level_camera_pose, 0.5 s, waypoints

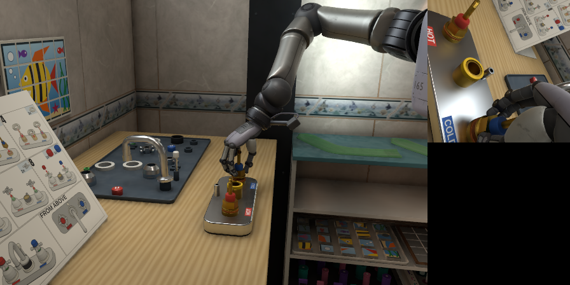R 64 336 882, 0 100 0, -93 0 -38, 19, tips 12 24 104, 20 54 105, 5 57 105, -9 36 47. Base. Camera 396, 0 29 96, 100 -1 0
R516584470500600500407500462019t500500500i500500500m500500500r500500500 B500500500

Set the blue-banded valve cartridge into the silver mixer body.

R515584470501600500410501544004t502519494i498492497m500489496
